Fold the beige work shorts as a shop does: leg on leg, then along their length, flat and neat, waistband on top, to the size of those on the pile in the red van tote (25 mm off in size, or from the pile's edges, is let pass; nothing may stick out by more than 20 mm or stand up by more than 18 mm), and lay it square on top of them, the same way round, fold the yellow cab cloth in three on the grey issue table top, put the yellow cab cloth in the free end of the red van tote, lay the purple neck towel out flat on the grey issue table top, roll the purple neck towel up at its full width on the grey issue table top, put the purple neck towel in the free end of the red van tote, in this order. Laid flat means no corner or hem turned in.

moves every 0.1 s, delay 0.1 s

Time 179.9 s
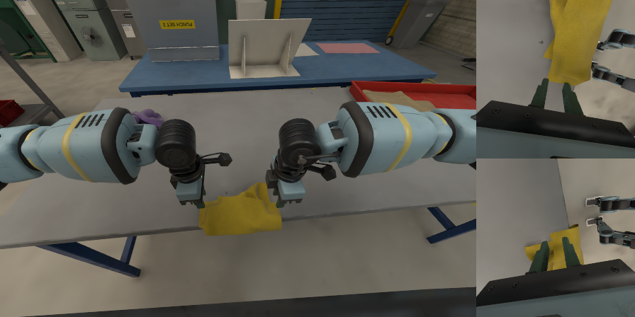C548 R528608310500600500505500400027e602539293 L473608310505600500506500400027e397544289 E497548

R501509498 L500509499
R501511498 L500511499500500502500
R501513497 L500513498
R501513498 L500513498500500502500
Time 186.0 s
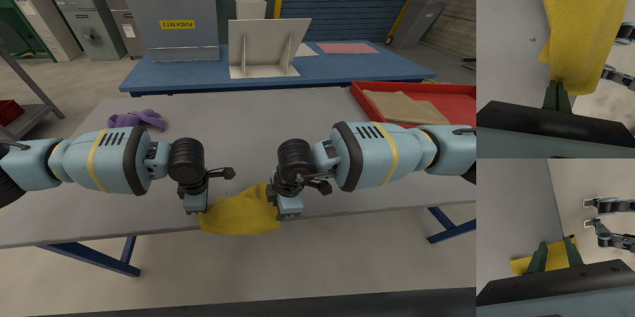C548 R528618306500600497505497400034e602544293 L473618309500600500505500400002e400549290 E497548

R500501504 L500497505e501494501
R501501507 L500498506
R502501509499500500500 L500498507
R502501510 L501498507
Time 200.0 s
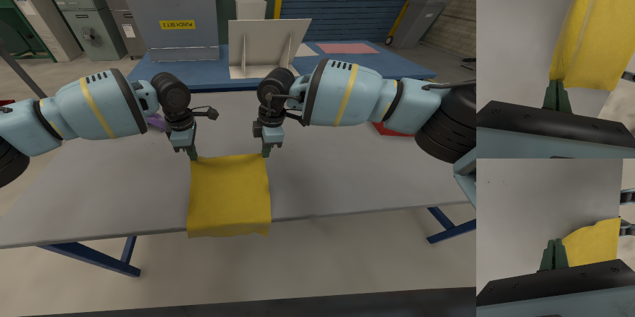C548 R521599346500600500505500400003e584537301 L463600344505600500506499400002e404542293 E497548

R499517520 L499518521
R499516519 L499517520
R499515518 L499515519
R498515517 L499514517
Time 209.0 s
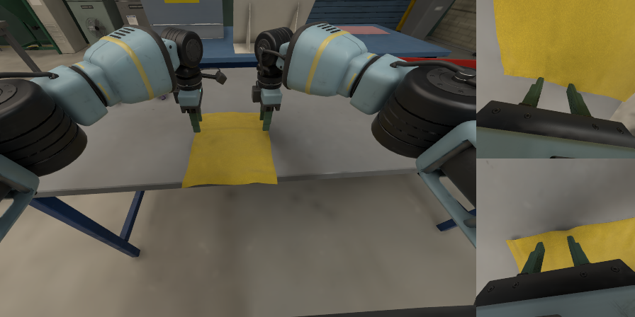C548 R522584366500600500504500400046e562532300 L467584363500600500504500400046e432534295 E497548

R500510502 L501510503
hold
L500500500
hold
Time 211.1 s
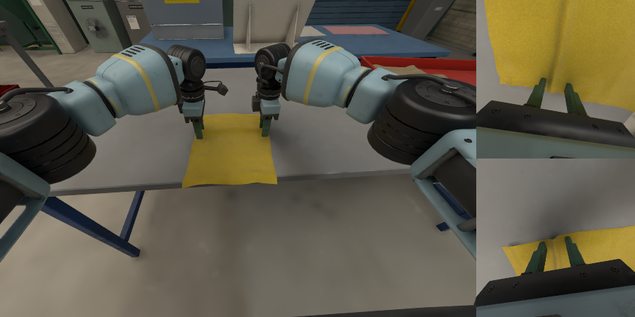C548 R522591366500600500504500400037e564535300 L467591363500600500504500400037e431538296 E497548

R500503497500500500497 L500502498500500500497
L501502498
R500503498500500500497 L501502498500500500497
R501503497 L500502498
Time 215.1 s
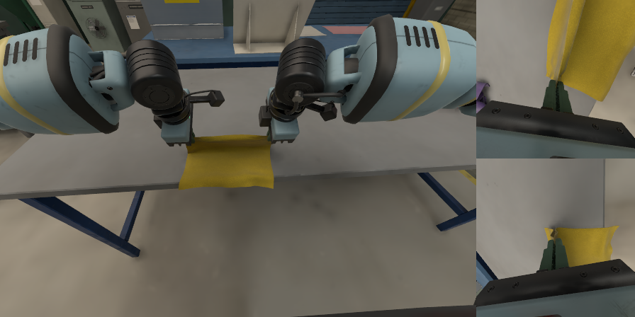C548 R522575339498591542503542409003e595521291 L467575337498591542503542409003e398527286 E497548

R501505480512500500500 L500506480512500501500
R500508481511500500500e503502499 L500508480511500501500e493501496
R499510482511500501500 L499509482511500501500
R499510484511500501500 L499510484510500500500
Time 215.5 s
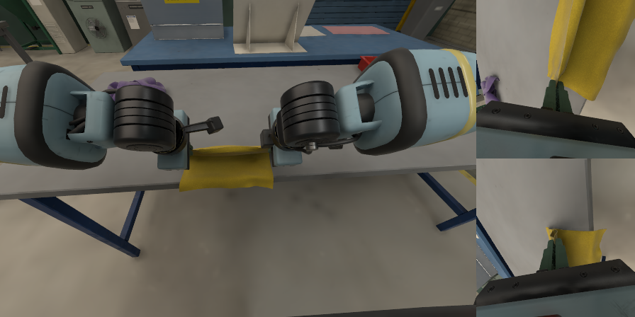C548 R522578331498582558503558419003e599522290 L466578329498581558503558419003e393528283 E497548

R500510486510500500500 L500511486509501500500
R499509488508500500500 L500510488509501500500
R499509490507500501500 L499509490508500501500
R500509492506500501500 L499509492506499501500
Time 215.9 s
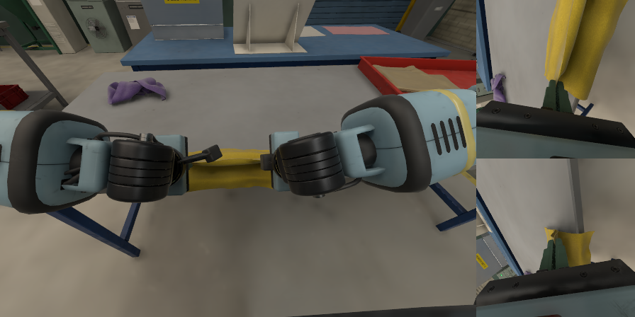C548 R522582325498573569503569427003e598525291 L466582323498572569503569428003e392531283 E497548

R500508494505500500500 L500507494504500500500
L500504497502500500500
hold
hold
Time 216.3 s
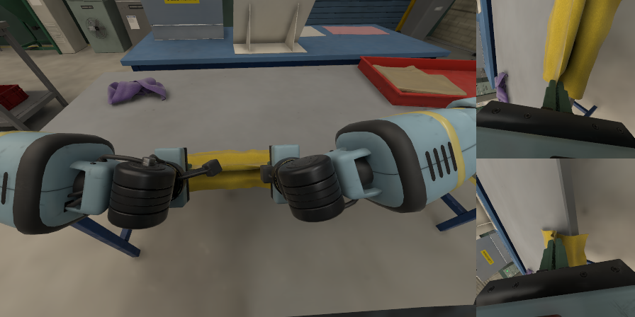C548 R522585323498568573503573432003e597528292 L466584321497568573503573432003e392534283 E497548

hold
hold
R499508502 L499508501
R499516503 L499516502
R499516503e497506501 L499516503e502507502
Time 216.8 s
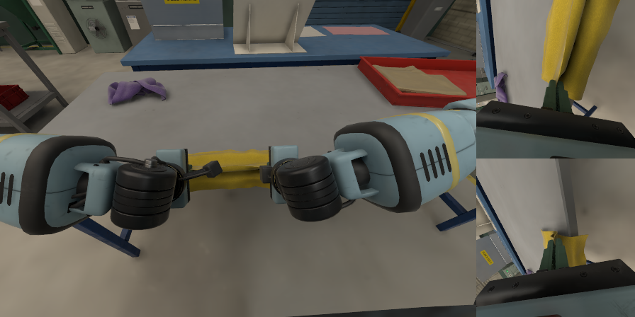C548 R521587324498568573503573432003e597528292 L466587321497569573503573432003e392535284 E497548

R500509503 L500509503e500503501
R500506502 L500504502e499502500
R501505503499500500500 L500504504500500500500e499502500
R501504505 L500504506
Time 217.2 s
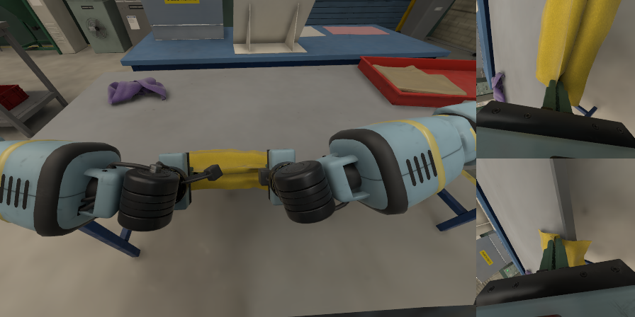C548 R521589325497568573502574432003e596530293 L466589322497568573503573432003e392537284 E497548

R501504506 L500504507
R500504507 L499504508
R500504508 L499504509
R501504509 L499504510
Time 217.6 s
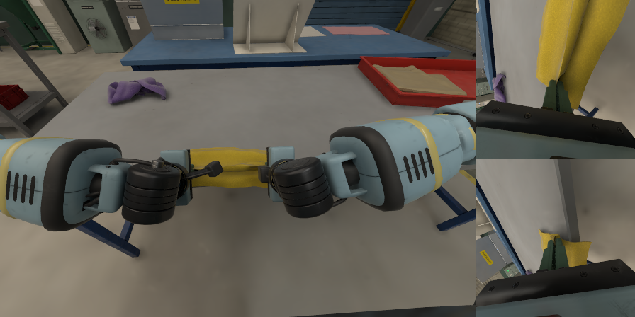C548 R521589327497568574502574432003e596530293 L466589325497568574503574432003e393536284 E497548

R501504509 L500504510
L500504507
hold
R501504501
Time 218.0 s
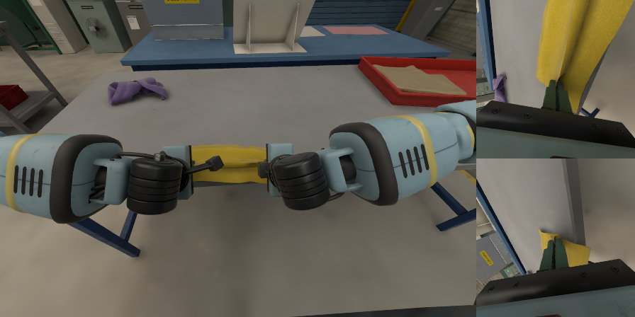C548 R521589329497568574502574432003e596530293 L466589328497568574503574432003e393536284 E497548

hold
L499504500
L499504497
L500504494
R501504500 L500504492
L500503493
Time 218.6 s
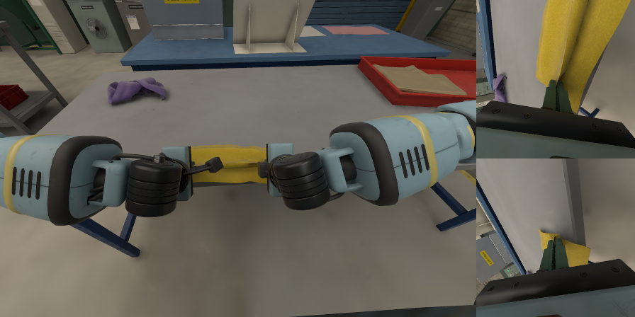C548 R521589329497568574502574432003e597530293 L466589327497567574503574433003e393537284 E497548

R501501499500500500500 L499500495500500500500
R501498498501500500500 L499497497501500500500
R500495498502500500500 L499494498502500500500e501493500
R499492496503500500500 L500493497503500500500e500494500
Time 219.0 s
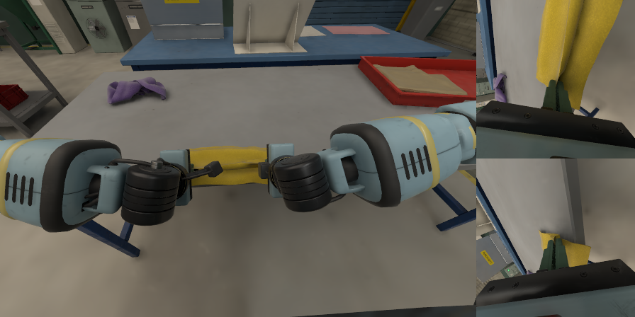C548 R521589329497567574502574433003e597530292 L466589324497567574503574433003e392537284 E497548

R499494494506500500500 L499495495505500500500
R499497491508500500500 L499497493508500500500
R499501489509500500500 L498500491509500501500
R498500489510500500500 L499500490509500501500
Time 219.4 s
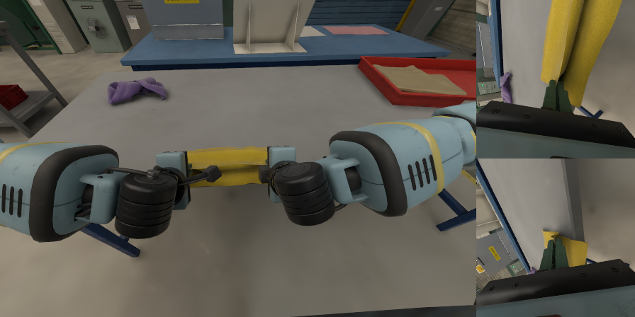C548 R521587326497561579502579439003e596530293 L465586322497561579503579439003e393536284 E497548

R498501489509500500500 L499501491508500500500
R499502490507500501500 L499503492508500500500
R499504492506500501500e491504504 L499504494507500500500
R499505494506500500500 L500505495506500501500
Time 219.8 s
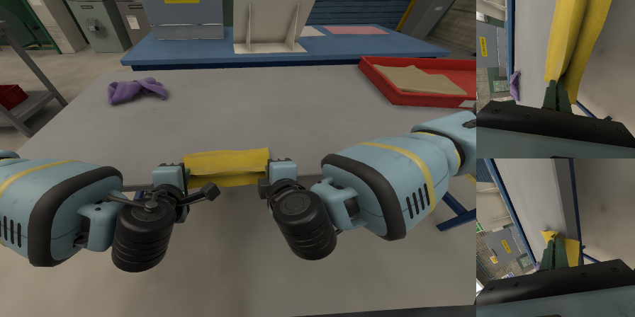C548 R520587322497550586502586450003e592533295 L465587319497551586502586450003e394540284 E497548

R499503497504500500500 L500504497504500500500
L500501498
hold
L500500500
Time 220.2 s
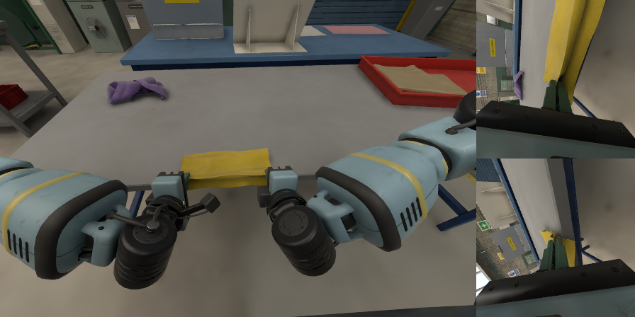C548 R520588320497545589502589455003e589534296 L465588317497545589502589455003e395542285 E497548

hold
hold
R500501502 L500501502
R500501504 L500501504
R500503504 L499502504e501497500
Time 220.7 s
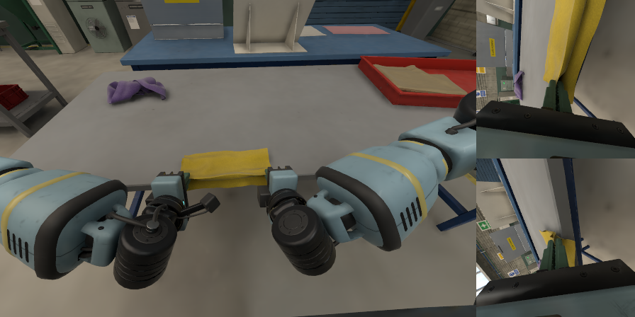C548 R520588320497545589502589455003e589535296 L465588317497545589502589455003e395542285 E497548

R500503503 L499503503
R500503503 L500503503
R500503505 L500503505
R500503506 L500503507
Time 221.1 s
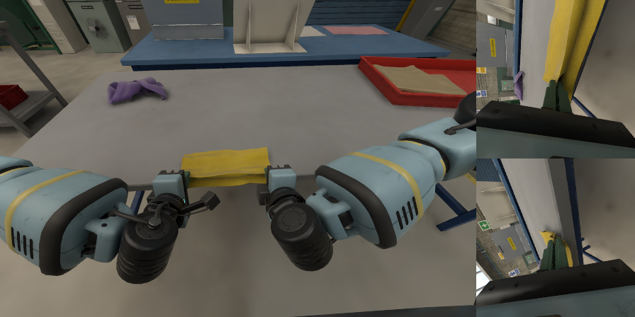C548 R520589322496545589502589455003e589535296 L465589319497545589502589455003e395541285 E497548

R500503507 L499503508
R500503508 L499503509
R500503509 L499503510
R500503510 L499503512
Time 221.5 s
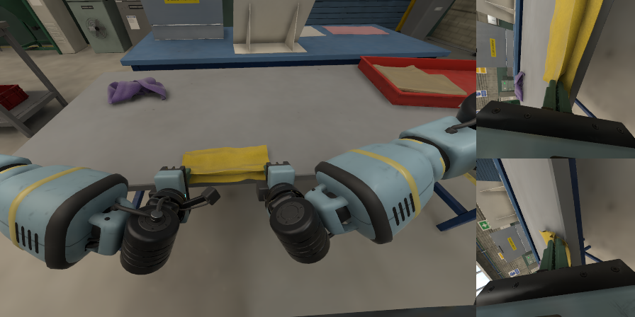C548 R520588324496545589502589455003e590535296 L465588322497545589502589455003e394541285 E497548

R500503510 L499503512
R500503507 L500503508
L500503503
hold
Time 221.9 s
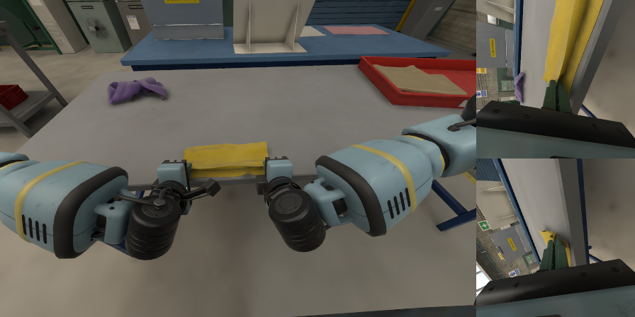C548 R520588328497545589501589455003e591534295 L464588326497545589502589455003e394541285 E497548

hold
R500500500499500500515 L500500500499500500515
R500497500 L500496500
R500496500 L500494501
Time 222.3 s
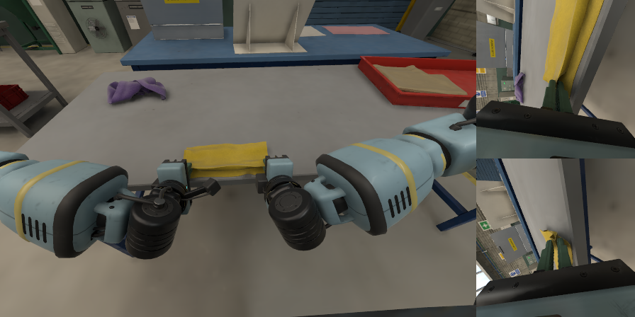C548 R519587328496544590501590456015e591534295 L464588326497545589502589455010e394541284 E497548

R500497501 L500497501
R500497502 L500497502
R500498499 L500497499
R501497486 L500496486e502496501
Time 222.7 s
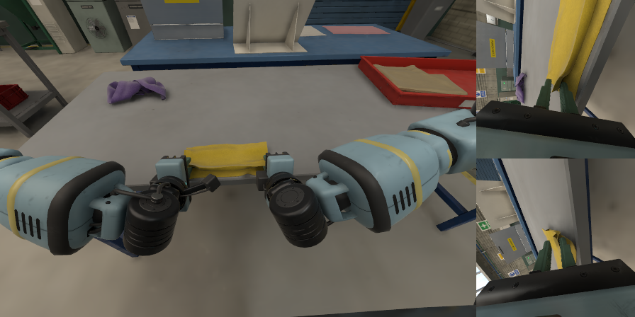C548 R520586328496546589501589455018e592533295 L464586326497545589502589455018e393539284 E497548

R501494473e493496503 L501494473e504498502
R502491469e489489503 L501492470e505498503
R502490474e487483502 L501493478
R501494486 L501495490
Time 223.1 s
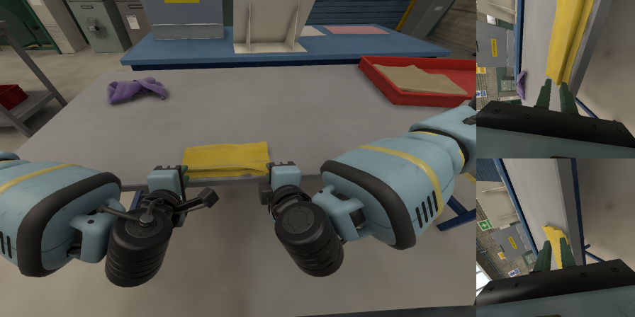C548 R520583318496546589502589455018e589530295 L465583316497545589502589455018e394538285 E497548

R500498495
hold
hold
B499500500
B491500500
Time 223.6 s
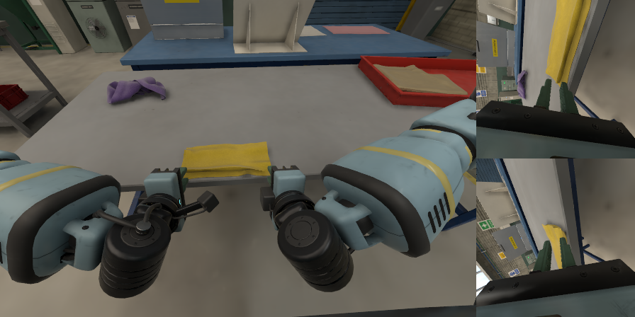C548 R520582315496546589501589454018e587527296 L465582315497545589502589455018e395538285 E497548

B478500500
L500499497 B470500500
B472500500
B485500500
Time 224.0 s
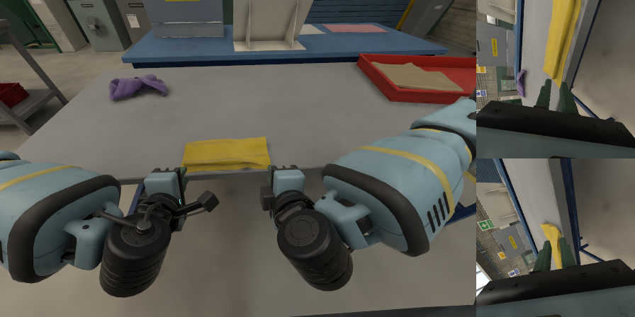C548 R520582315496546589501589454018e587527296 L465582315497545589502589455018e395538285 E497548

hold
hold
hold
hold
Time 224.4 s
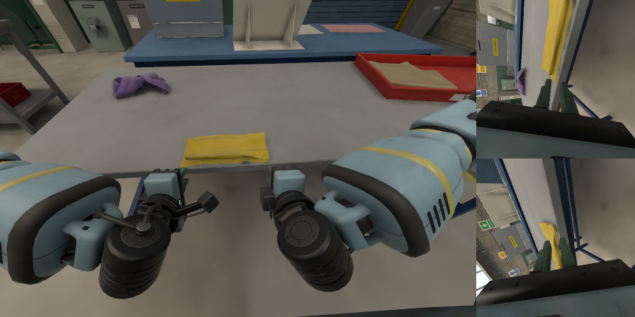C548 R520582315496546589501589454018e587527295 L465582314497546589502589454018e395538285 E497548

hold
hold
hold
hold
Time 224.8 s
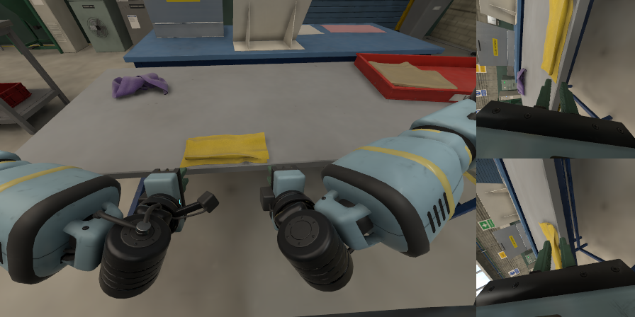C548 R520582315496546589501589454018e587527296 L465582314497545589502589455018e395538285 E497548

hold
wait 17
R497494513500500500526 L501493512500500500526
R494489526 L501487523
R492490531 L500487528
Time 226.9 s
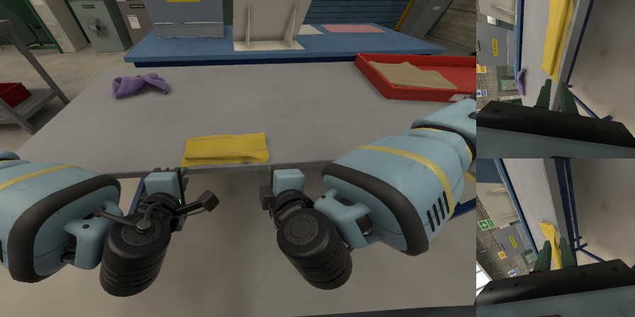C548 R520581317496545589502589455020e588527295 L465581316497545589502589455018e395537285 E497548

R492493530 L501492528
R493496531 L501496530e500493499
R494499531 L500499531
R495502527e498499501 L500501528
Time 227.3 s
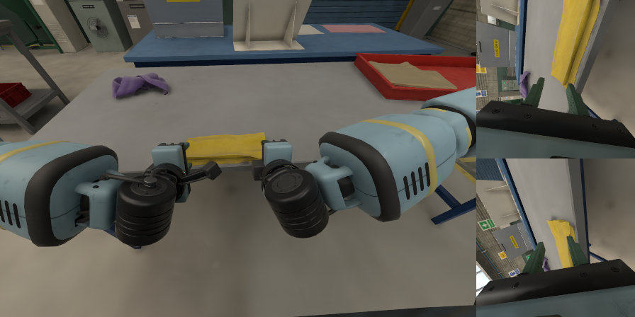C548 R517577331497546589501589454044e589524294 L465578329497546589502589454044e393533284 E497548

R495503522e496500501 L499503523
R497507515e495502502 L500507516
R499512509e497507502 L500512510e501505502
R499513505 L500513506e503506502
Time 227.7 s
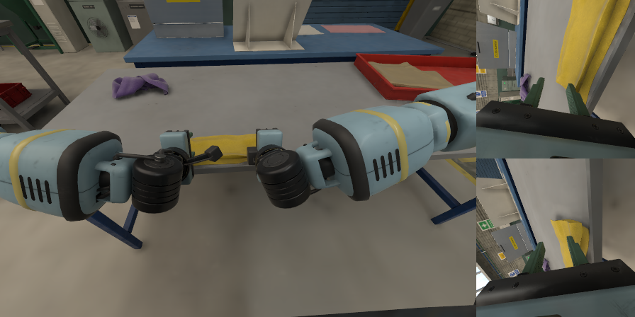C548 R515579340497546589501589454044e588525295 L465579339497546589502589454044e394534284 E497548

R500513502 L500512502e502508501
R500507500 L500508499
R500503497 L500504496
R501503495 L501503493
